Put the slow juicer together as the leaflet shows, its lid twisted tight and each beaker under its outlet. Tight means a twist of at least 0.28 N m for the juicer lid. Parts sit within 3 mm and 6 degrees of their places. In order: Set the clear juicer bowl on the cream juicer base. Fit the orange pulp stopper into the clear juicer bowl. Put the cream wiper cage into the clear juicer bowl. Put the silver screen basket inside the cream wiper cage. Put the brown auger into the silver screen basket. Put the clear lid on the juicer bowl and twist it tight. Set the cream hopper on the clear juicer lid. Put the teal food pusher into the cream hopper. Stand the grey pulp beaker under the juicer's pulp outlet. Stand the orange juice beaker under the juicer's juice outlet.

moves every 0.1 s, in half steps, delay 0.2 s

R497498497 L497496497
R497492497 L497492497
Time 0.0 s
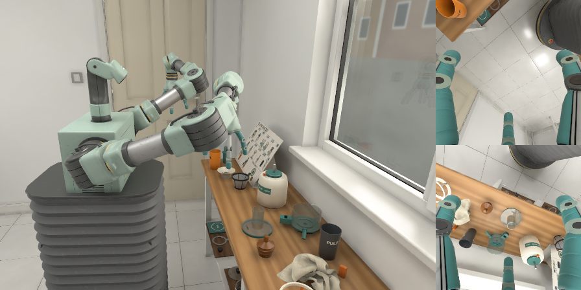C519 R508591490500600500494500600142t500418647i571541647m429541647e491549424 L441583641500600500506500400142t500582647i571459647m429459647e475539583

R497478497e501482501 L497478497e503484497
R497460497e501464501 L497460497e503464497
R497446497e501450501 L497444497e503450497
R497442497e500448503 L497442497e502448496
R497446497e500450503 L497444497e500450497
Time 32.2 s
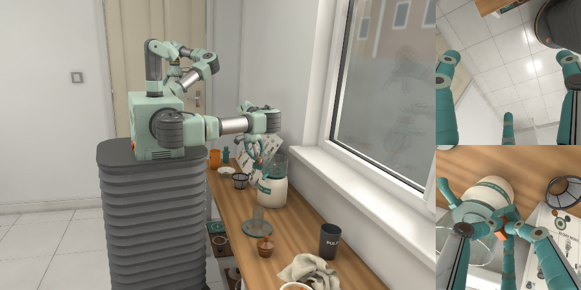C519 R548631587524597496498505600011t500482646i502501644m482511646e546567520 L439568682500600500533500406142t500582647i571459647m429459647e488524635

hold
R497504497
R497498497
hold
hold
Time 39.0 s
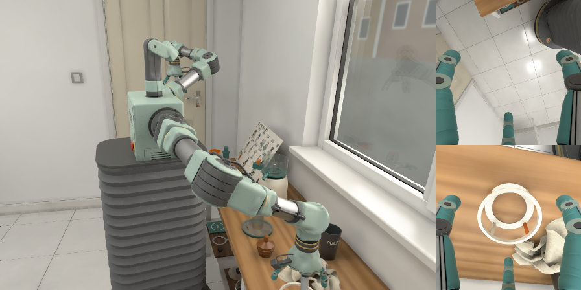C519 R560663416500600500518500598142t500418647i571541646m429541646e499572400 L439568682500600500533500406142t500582647i571459647m429459647e488524635

R500508503t500503500i497499500m502498500
R498520504t500511500i490494500m510494500
R498526504t500512500i489494500m511494500
R499524501t500510500i490494500m510494500
R499516501t500507500i490494500m510494500
R499508501t500506500i490494500m510494500
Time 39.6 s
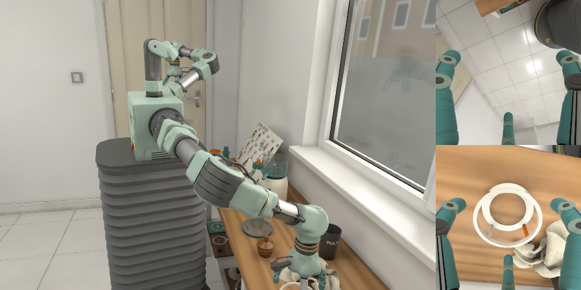C519 R560667417500600500518500598128t500428647i562536647m438536647e500573400 L439568682500600500533500406142t500582647i571459647m429459647e488524635

Rt500505500i490494500m510494500
R497498500t500506500i501500500m500501500
Rt500500501i494497501m506497501
Rt500505501i487493500m513493500
Rt500509501i479488499m520488499
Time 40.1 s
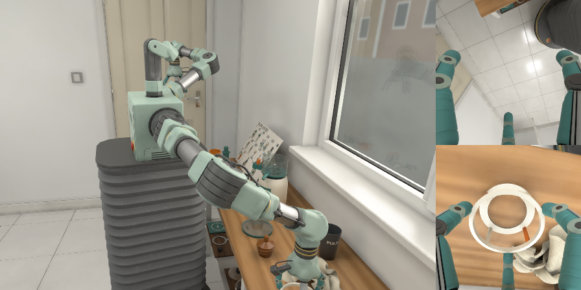C519 R560669417500600500518500598108t500435647i553530647m447530647e502574401 L439568682500600500533500406142t500582647i571459647m429459647e488524635

Rt500511501i481490499m518490499
hold
Ri483492500
R499494501t500512501 L498500504501500501500t500496500i496502500m504502500
R497474503 L505504526511498509500t500495500
R498450504500496500500 L516512551525496518500t500495500i496502500m504502500
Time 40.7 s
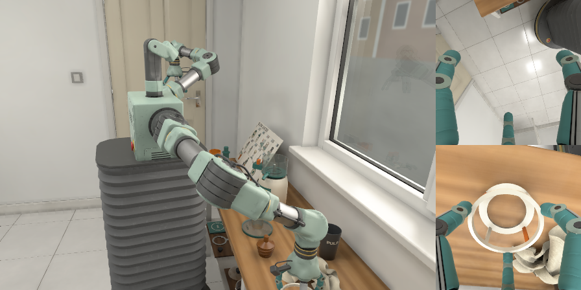C519 R560669417500600500518500598106t500435647i552529647m448529647e501574401 L439568682500600500533500406142t500582647i571459647m429459647e488524635

R500420517500488500500 L529518583540496528500t500498500i499500500m501500500
R502400534500480500500 L538522604551498534500t500494502i491505503m509505503
R501392554500474500500 L548522617557502537500t500499500i498501500m502501500
R501394571500470500500 L553522617560508537500t500495501i492505502m508505502
R502404584500466500500 L562522615561514536500t500501499i503499498m497499498
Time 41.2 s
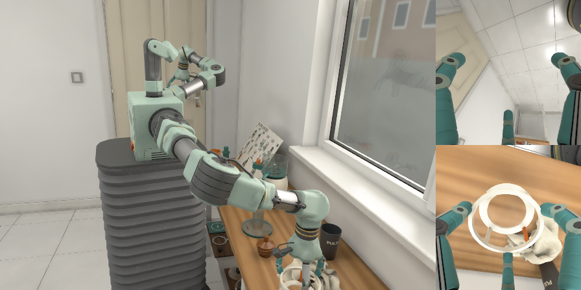C519 R560654421500600500509500600106t500435647i552529647m448529647e498571399 L445571699480594527532532411131t500574648i563463648m437463648e497538634

R502412592500462500500 L568522609561518533500t500496501i495503501m505503501
R502420598500458500500 L578526603560522531500t500503499i504498498m496498498
R503426605500454500500i483491500m517490500 L585530596559528530500
R503434608500452500500 L592538586556534527500t500503499
R504440612500450500500 L597546576554538526500
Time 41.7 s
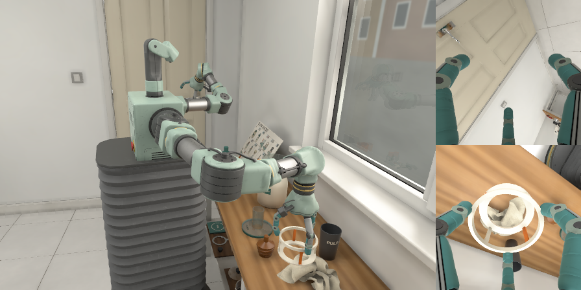C519 R561635439500600500482500598106t500435647i552529647m448529647e502570401 L459575724464566566510573433125t500572648i560465648m440465648e505573632

R503444613500448500500e579488552 L602554564552542523500e475600491
R503448616500446500500e583482559 L602562552549546520500e428654491
R503452616500446500500 L602570541548550515500
R502458619500446500500 L598584531545554515500
R502458622500444500500 L593580522542558512500
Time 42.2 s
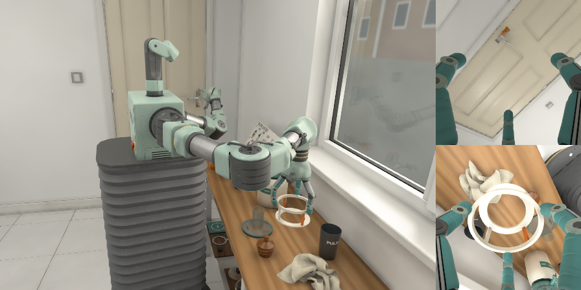C519 R563620468500600500440500580106t500435647i551529647m448529647e518568411 L486587744483520597475594476133t500575647i564463646m436463646e498606627

R504464620500444500500 L583578509539562512500
R504468620501444501500 L574570499536564512500
R504470620501444501500 L564558492534566512500
R504472623500444500500 L556536486534566512500
R505474622500446500500 L547518480532566514500
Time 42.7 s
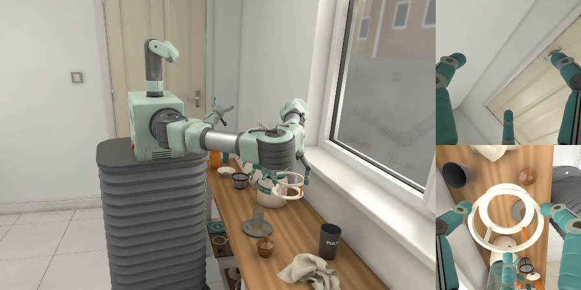C519 R564612497500600500410500544106t500435647i551529647m448529647e536563430 L509605747530489595465591522133t500575647i565463646m436463646e466637631

R505478622501448499500 L546496473529566516500
R504480620501450499500 L545480466528568518500
R504484620501452499500 L542466457526568522500
R505486622500454500500 L538462450525566526500
R507488620500458500500i484490499m517489499 L534462440522564532500
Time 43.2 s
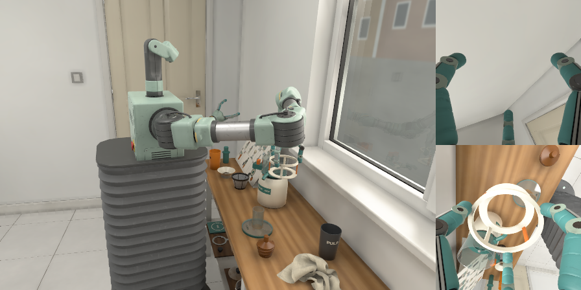C519 R565607524500600500400500506106t500435647i551529647m448529647e549557456 L521607741571476566475579556133t500575647i565463646m436463646e431631652

R507490620501460499500 L530466433517562536500
R505492619501464499500 L522474427513560543500
R504496618501468499500 L512488423510556548500
R504498612501474499500 L502506418506552552500
R504504598501480499500 L497524412504548557500
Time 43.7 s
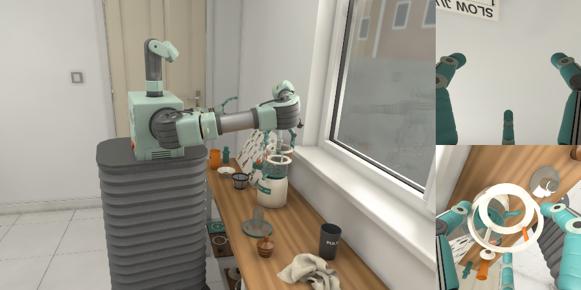C519 R567605557500600499405500468106t500434647i551528647m448528647e552552485 L532602724599495513493564576133t500575647i565463646m435463646e419599671

R501514565501488499500 L494538406501544559500
R501522533503494500500 L493550402501540562500
R500518508 L492560395500536564500
L493564391501532562500
L496566388503530561500
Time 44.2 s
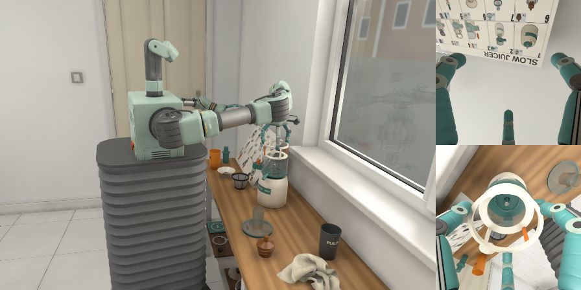C519 R567608575500600500410500457106t500434647i551528647m448528647e549553506 L531612702589540477493561579133t500575647i565463646m435463646e420581676

L497566387505528558500
L499562383510526554500
L500558378513526551500
L502552374518528549500
L502546371523528544500
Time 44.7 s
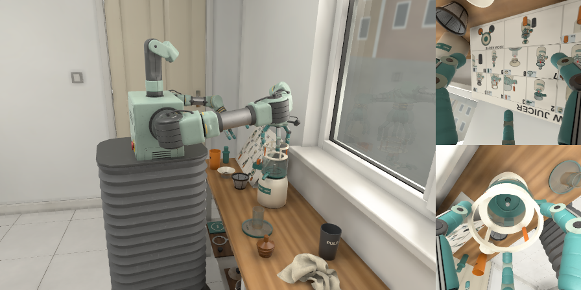C519 R568609575500600500410500457106t500434647i551528647m448528647e549554506 L530630674553576462484552584133t500575647i565463646m435463646e430578676

L501538367530528540500
L499534366534530536500
L498528364539534529500
L497528366540538522500
L502540371536538515500
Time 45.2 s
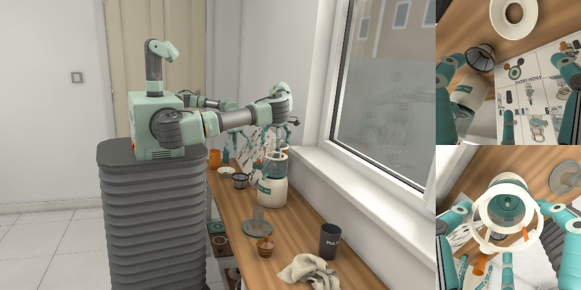C519 R568609575500600500410500457106t500434647i551528647m448528647e549554506 L530641644515595474491528596133t500575647i565463646m435463646e449577673

L510554383531534509500
L511566407522526506500
L510568432514516503500
L507560461507508502500
L503544480503504500500
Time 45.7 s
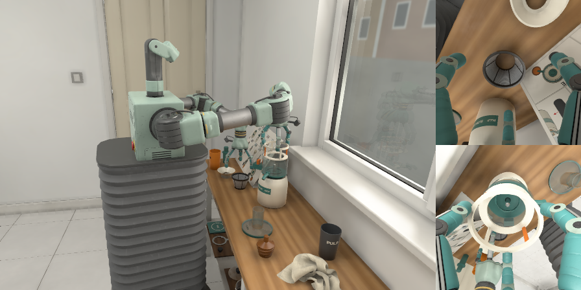C519 R568609575500600500410500457106t500434647i551528647m448528647e549554506 L531654618501600498516502599133t500575647i565463646m435463646e474578662

L500524494
hold
hold
Rm516489500
hold
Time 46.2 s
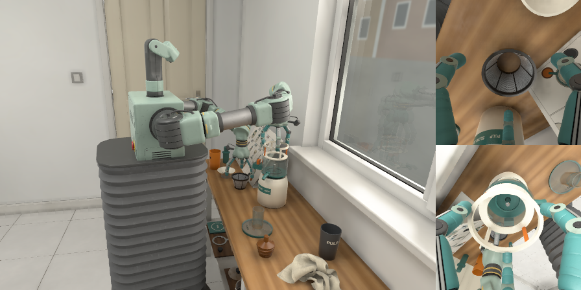C519 R567609575500600500410500457106t500434647i551528647m448528647e549554507 L532662615500600500519500598133t500575647i565463646m435463646e479584658

hold
hold
R497498494 L497494497
R497498491i485490500 L497494494
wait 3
R497506497
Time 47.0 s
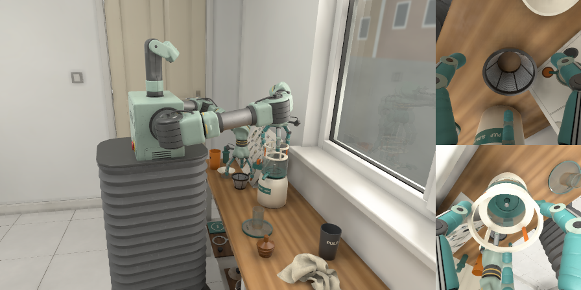C519 R568609574500600500410500457106t500434647i551528647m448528647e549554506 L532661614500600500519500598133t500575647i565463646m435463646e479584658

R497514497
R497524497
R497528497
R497538497
R497546497
